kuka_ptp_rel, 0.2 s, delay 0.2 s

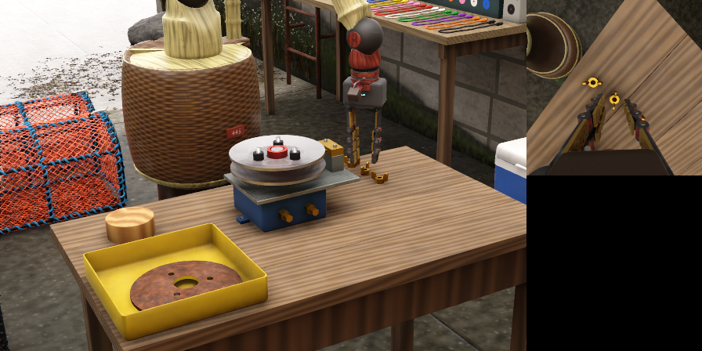R joints -5 33 27 88 0 31 -113, 625 53 53, 1 0 -100, 88 47 1, 35. Torso joints 265. Base. Camera 1846 -1271 727, -71 59 -37, 65 76 -4

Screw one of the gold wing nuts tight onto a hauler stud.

PTP_REL {A1 -0.04, A2 1.04, A3 0.39, A4 -0.52, A5 0.08, A6 -0.96, A7 4.60}
